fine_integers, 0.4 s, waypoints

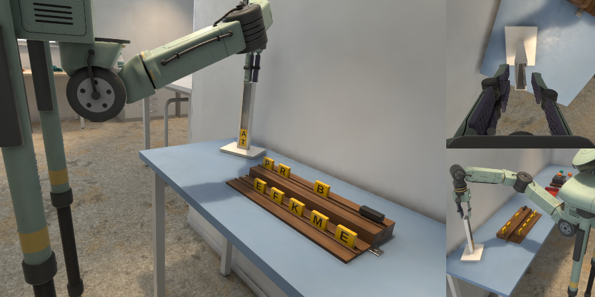R 727 302 1054, 0 0 -100, -79 -61 0, 32. Base. Camera 248 -659 1127, 36 88 -32, 93 -36 6
72677,30182,105435,-28166,13845,-10,3238,0,0,0

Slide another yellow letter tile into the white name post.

72204,27081,107359,-28156,13832,4,3241,-4,-8,0
